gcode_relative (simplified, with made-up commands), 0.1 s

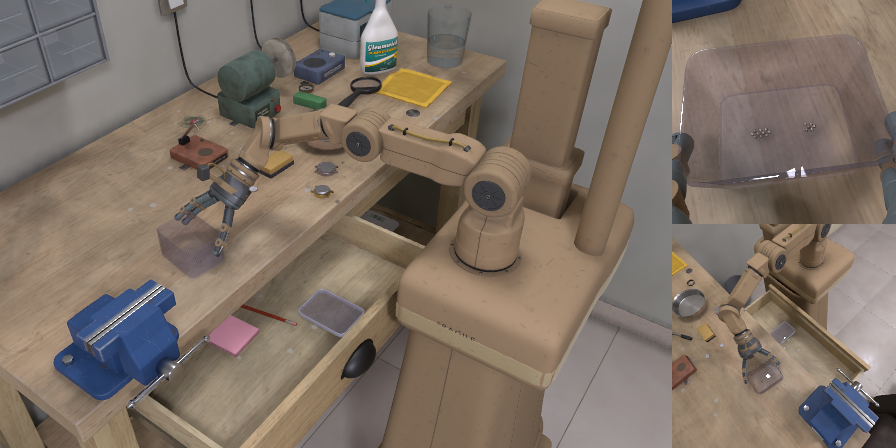R 259 -480 206, 73 -21 -66, -27 -96 1, 106, tips 0 -62 123, 10 64 122, -10 61 123. Camera 913 281 1007, -64 -44 -63, -57 82 -1

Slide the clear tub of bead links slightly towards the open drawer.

G91 G1 X-1.0 Y2.8 Z3.7 A0.1 B-0.2 C0.0 S94.2
